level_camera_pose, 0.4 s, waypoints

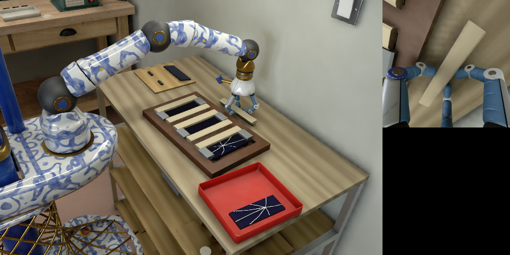R 206 740 1112, -1 100 0, 80 1 59, 35, tips 0 -29 133, 20 14 132, -20 14 131. Base. Camera 1592, 2 59 80, 100 -3 0
R552685528499600500580501559035t500500500i500500500m500500500 B500500500

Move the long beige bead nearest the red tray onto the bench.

R552685528499600501581501558053t500494501i510502502m490502502
